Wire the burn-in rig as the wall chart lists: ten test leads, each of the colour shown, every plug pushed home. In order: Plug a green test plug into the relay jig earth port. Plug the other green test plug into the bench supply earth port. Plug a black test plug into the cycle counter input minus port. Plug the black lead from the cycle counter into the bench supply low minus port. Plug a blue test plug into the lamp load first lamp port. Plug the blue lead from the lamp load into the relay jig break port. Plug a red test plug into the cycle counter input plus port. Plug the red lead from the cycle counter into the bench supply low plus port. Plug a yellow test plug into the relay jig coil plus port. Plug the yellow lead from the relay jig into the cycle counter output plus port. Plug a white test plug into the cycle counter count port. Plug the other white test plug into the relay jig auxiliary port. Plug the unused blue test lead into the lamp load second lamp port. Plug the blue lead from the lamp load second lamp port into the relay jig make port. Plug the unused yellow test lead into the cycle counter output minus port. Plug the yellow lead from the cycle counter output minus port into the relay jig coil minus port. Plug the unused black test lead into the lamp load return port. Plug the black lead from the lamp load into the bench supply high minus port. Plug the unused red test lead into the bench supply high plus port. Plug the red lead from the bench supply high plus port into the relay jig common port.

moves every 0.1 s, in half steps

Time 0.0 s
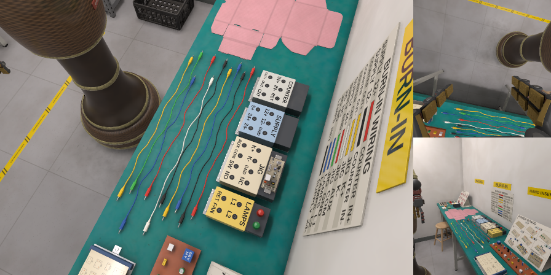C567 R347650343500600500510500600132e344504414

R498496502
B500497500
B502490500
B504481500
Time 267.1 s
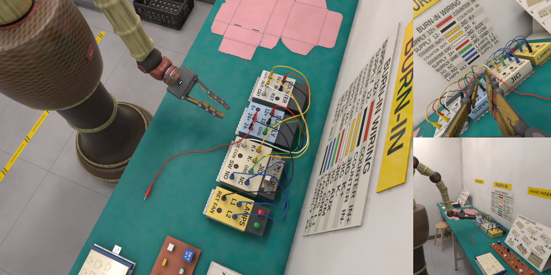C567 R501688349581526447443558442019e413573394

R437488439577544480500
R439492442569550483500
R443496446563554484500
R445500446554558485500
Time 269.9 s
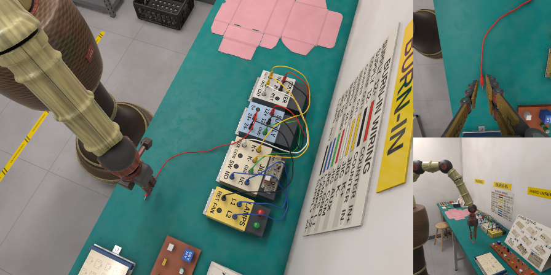C567 R443708295498600497593500463019e408549338

hold
hold
hold
R500496502
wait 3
R497508504
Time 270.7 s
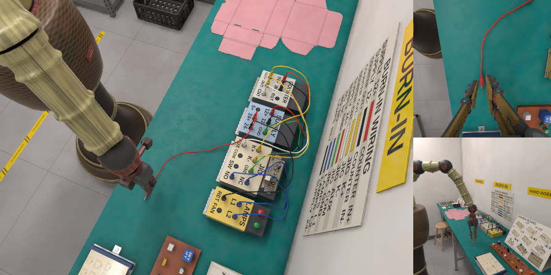C567 R443708295498600497593500463019e408549338

R497520504
R495534505
R497540504500498498500
R495536505
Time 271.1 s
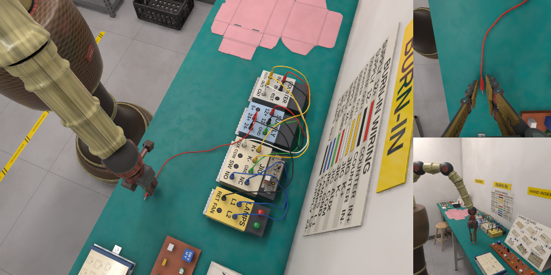C567 R443715295499600497593500464019e409555336

R498522502
R498512502
R497506504
hold
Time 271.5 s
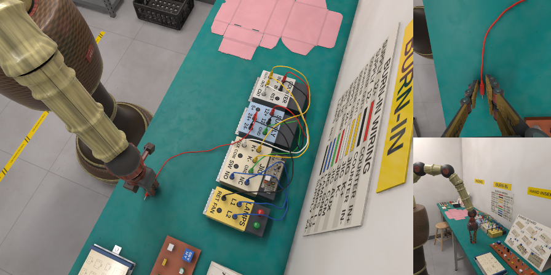C567 R443719295499600497593500464019e409558336

hold
R497500504500500500481
hold
R497500504
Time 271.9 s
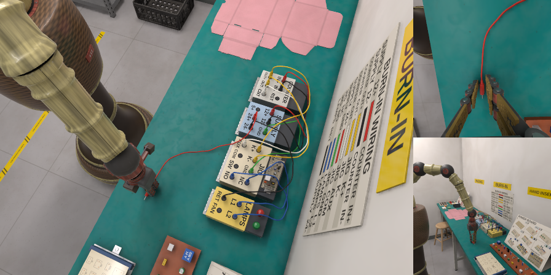C567 R443719295500600497593499464019e409558335

hold
hold
hold
hold
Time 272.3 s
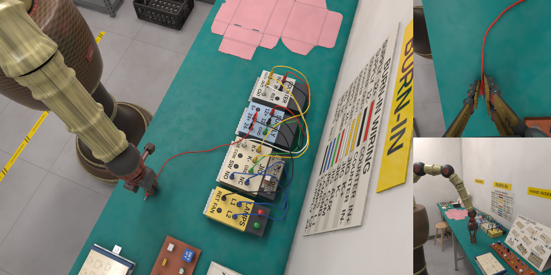C567 R443719295499600497593499464011e409559336

hold
hold
hold
hold
hold
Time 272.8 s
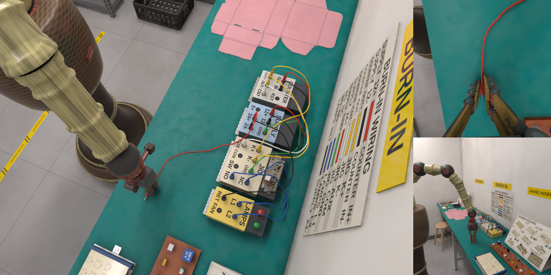C567 R443719295499600497593499464010e409558336

R497486504
R499470504500502500500
R508442503499504496500
R515418506499508490500
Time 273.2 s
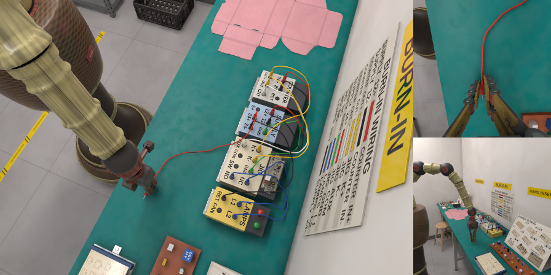C567 R443713295500600497593498463010e408553337

R527398508498514484500
R535388511499518480500
R543382512501520476500
R545382510503520474500
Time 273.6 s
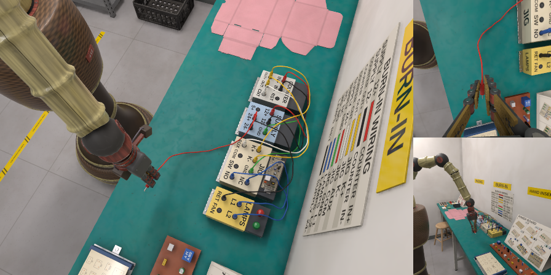C567 R451691297514599494586485452010e402535345

R547384510504520472500
R547382510504522472500
R545382512504522472500
R547382512506522471500
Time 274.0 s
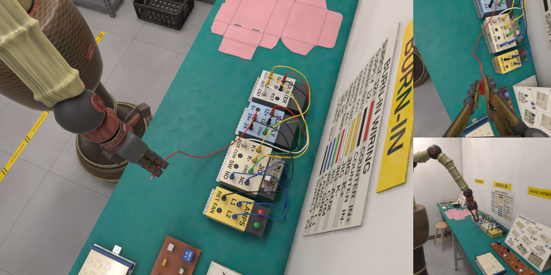C567 R461666299533594492573470439010e394520355

R551386513508520471500
R559390512508520469500
R569396509510522467500
R578404508512522467500
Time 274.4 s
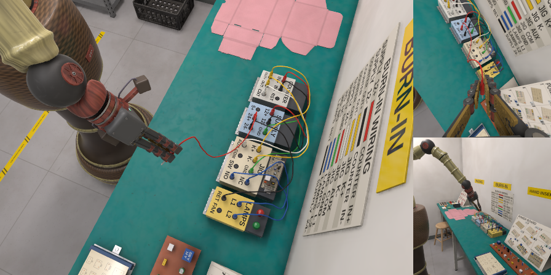C567 R473643302551585490554459426010e387512364

R586410507513522465500
R592414508515522464500
R593414510515522462500
R594416508517522462500
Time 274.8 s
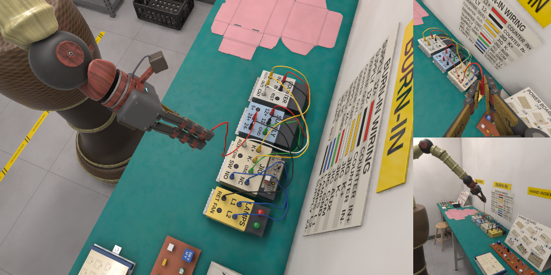C567 R493625303569571489530457415010e386511369

R596426505517520462500
R597436497517520464500
R603458487515522466500
R608478478513522465500
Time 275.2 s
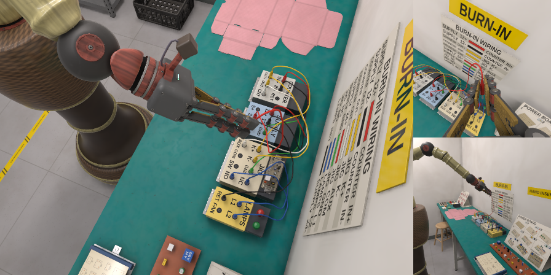C567 R514612302583554485507464407010e391517369

R611500472510522467500
R609510466508522467500
R601522467508522467500
R590534472510518469500
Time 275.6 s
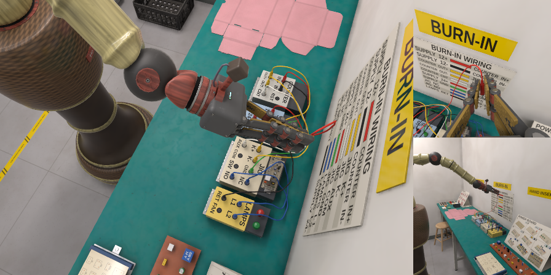C567 R538615295590535476486473405010e403536366

R569556481510514471500
R550576490510512473500
R528600500509508475500
R516612504509506475500
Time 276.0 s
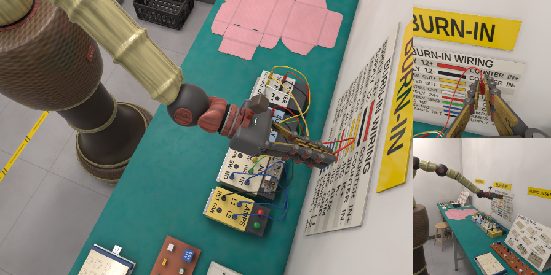C567 R551630292594520471474484405010e413559362

R509620505509504477500
R507620509509502479500
R498612518509502481500
R482602530508502483500
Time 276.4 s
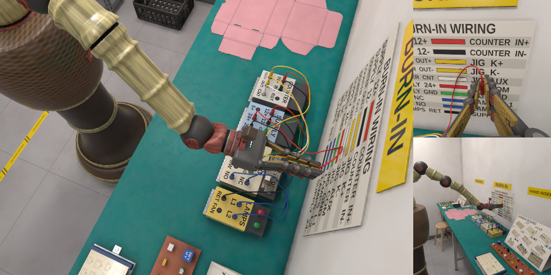C567 R553655293595508471471495404010e419584360

R462584547506500489500e500576512
R444568561503498494500e485550518
R425548567
R414530569500500498500
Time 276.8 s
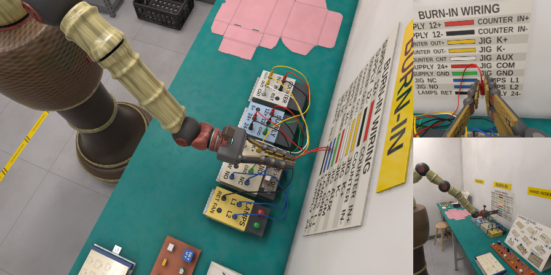C567 R542671304596504471471500404010e415592364

R403520566
R399512561
R400512553
R407520548
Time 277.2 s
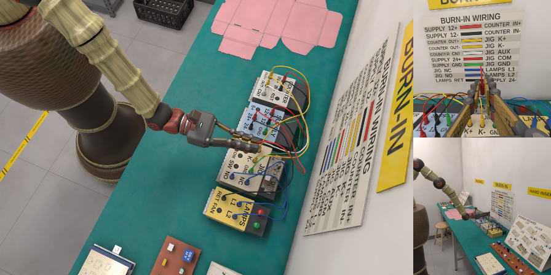C567 R521675317595504470470500405010e407585369

R426538539
R452556526
R480570514500500498500e538550473
R499572504
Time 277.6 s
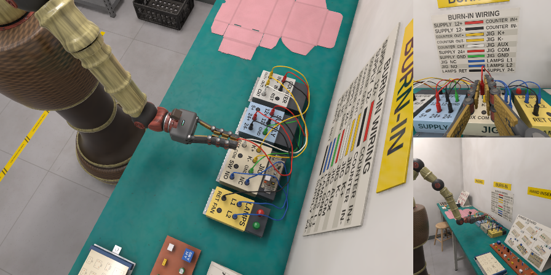C567 R510686323596503471471500404010e407590368

R512558498
R515536496
R513514496
R508504497
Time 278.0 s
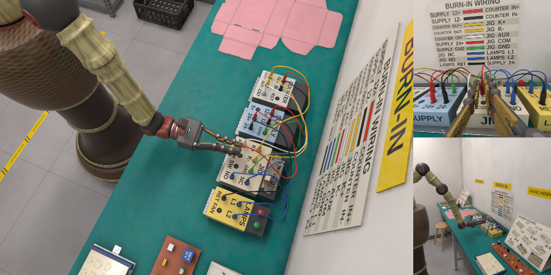C567 R514696321596503471471500404010e411599366

R504498499
hold
hold
hold
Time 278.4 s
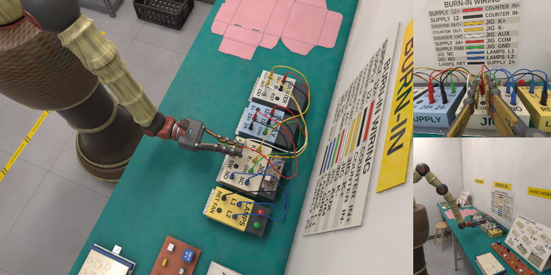C567 R514697321595503470470500404010e411600366

R500506502496500499500
R500516500494500499500
R500516502496500499500
R498508502
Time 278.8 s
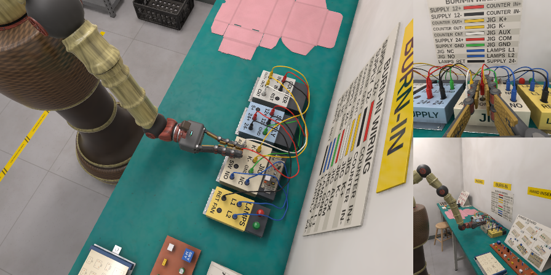C567 R515700321596502470471498404010e412604365

R498502502
R496504501500500502500
R496508501
R496514501499500504500
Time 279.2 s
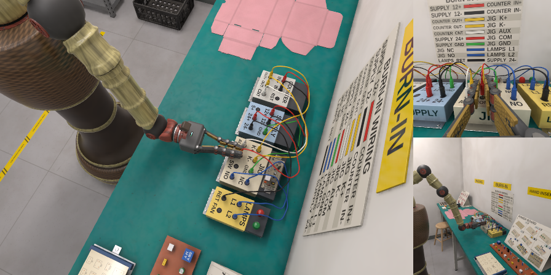C567 R515701321596502471471498404010e412605365

R496516503
R494516503501502504500
R494518503501502506500
R492520503
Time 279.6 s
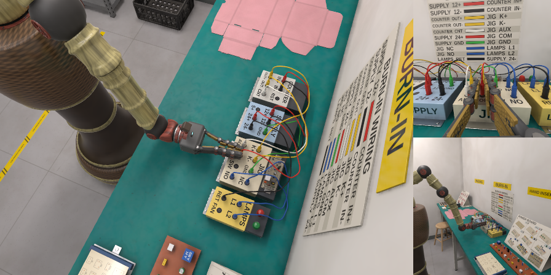C567 R515704321595503470470497405010e412607365

R492522503503500506500
R492516503
R494512503501500504500
R494508503500500502500
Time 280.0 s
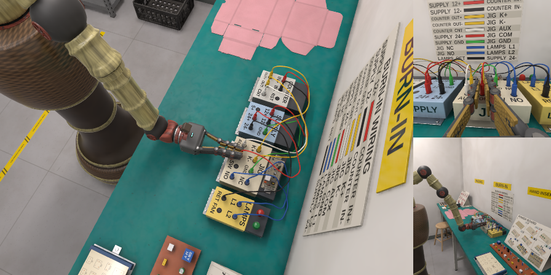C567 R515704321596503471471498404010e412607365

R496502503
R496498501500500500500
hold
R498496502
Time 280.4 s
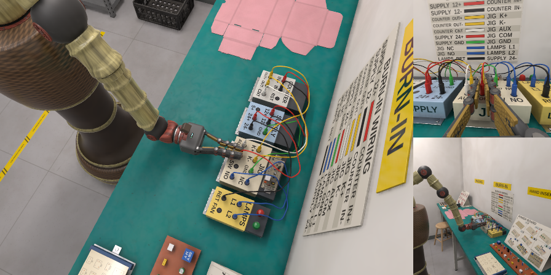C567 R515704321596502471471498404010e412607365

hold
hold
R498496502500500500510
R498496502500500500509
hold
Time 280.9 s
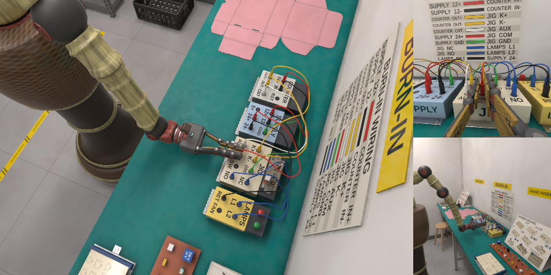C567 R515704321596503471471498404013e412607365

hold
R498496502
hold
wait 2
R491494505
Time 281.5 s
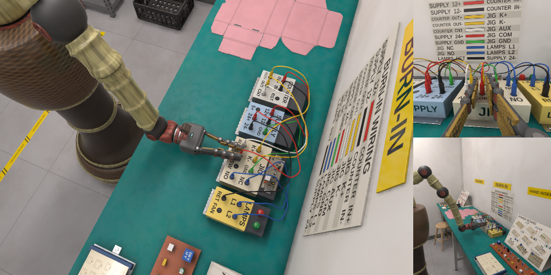C567 R515704321596503471471498404019e412607365

R483490508
R470480510
R458468515
R443456519500500502500
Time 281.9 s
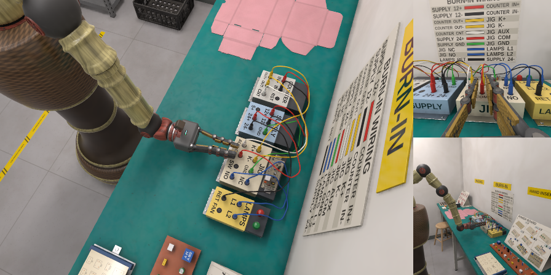C567 R509701323595503470470498404019e410602365

R432448523503500506540
R426448527506498515540
R422456528509498523540
R420466528512496530540
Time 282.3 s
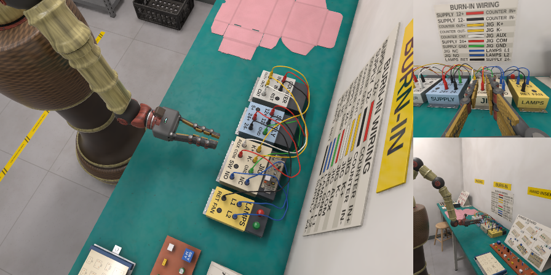C567 R493691328595515471471498404019e403581366

R418476528514496534540
R426484525514496534540
R437488520512496528540
R455492516510498519533
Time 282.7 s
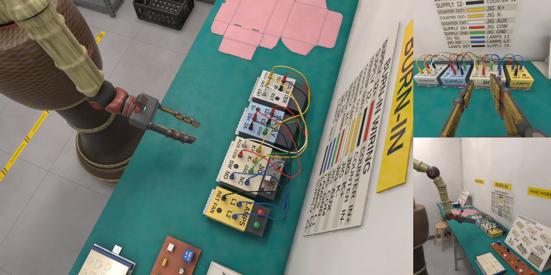C567 R477688333589539476473501404046e394561367

R472494510504498513500
R487494506501498508500
Re530486472
hold
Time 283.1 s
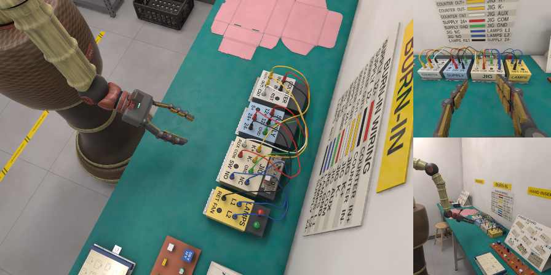C567 R474687334586545477474501404070e394555367

hold
hold
hold
hold
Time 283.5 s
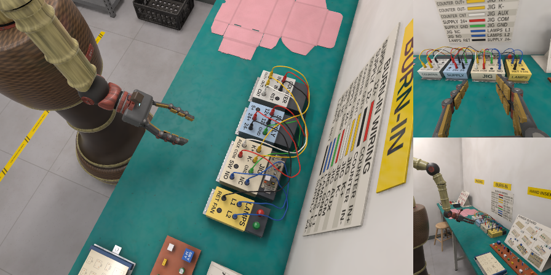C567 R474687334586545477474501403070e395555366

hold
hold
hold
hold
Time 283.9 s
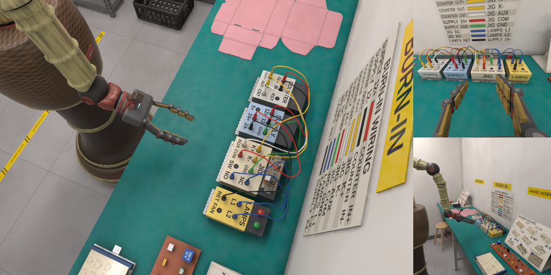C567 R474687334586545477474501403070e395555366

hold
hold
hold
hold
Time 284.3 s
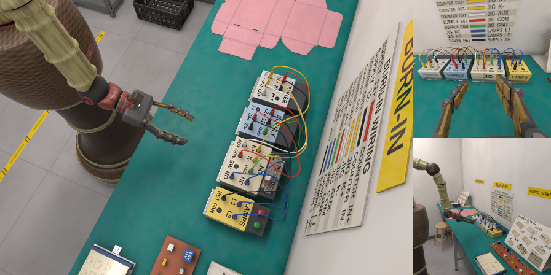C567 R474687334586545477474501403070e395555366

done
